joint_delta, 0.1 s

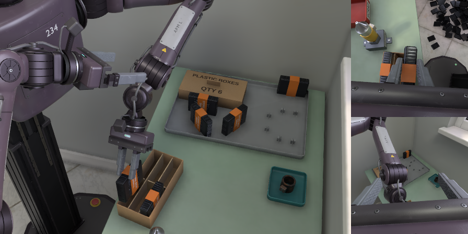R joints 61 26 -26 144 -84 -11 -72, 327 64 478, 29 86 -42, 96 -26 13, 110. L joints 87 50 -116 133 -31 -21 -106, 339 13 155, 19 -56 -81, -98 -18 -10, 27. Torso joints 847. Base. Camera 832 -454 1052, -40 57 -72, 82 58 0

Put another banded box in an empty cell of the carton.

L488497494494512493486496 B500500500
